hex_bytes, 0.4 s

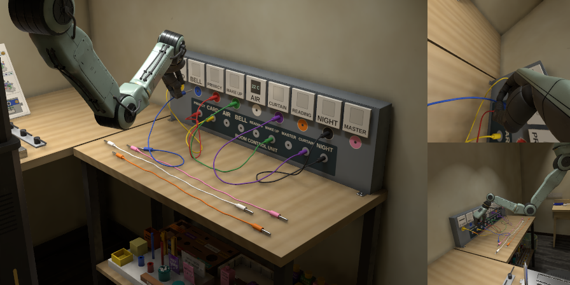R -133 669 1970, 28 95 9, -35 2 94, 0, tips 22 47 128, 25 65 131, 8 53 83, -14 50 74. Camera 1620, 0 39 92, 100 0 0

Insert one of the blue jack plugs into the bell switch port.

72487D8A47E87FF7E7FF4800800800800800800800800800800800800
